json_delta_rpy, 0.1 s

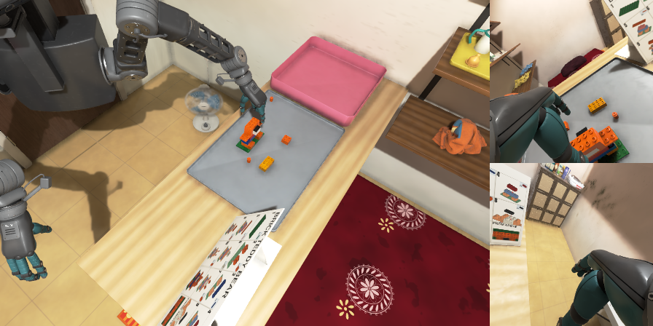R 636 10 1010, 0 0 -100, 100 0 0, 96, tips 15 -12 123, 21 106 124, 4 106 125, -13 107 122. L 210 657 950, -1 1 -100, -73 -69 0, 52, tips 15 -2 125, 15 -95 126, 6 -43 74, -10 -41 66. Base. Camera 950 423 1781, -53 16 -83, 21 98 5

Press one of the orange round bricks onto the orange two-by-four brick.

{"left": {"position": {"x": 9.5, "y": -1.4, "z": -3.0}, "rotation": {"roll": 0.0, "pitch": 0.1, "yaw": -1.5}, "grip": 0.41, "thumb": {"thumb_x": 0.0, "thumb_y": -5.5, "thumb_z": 0.2}, "index": {"index_x": 0.0, "index_y": 2.9, "index_z": 0.5}}}
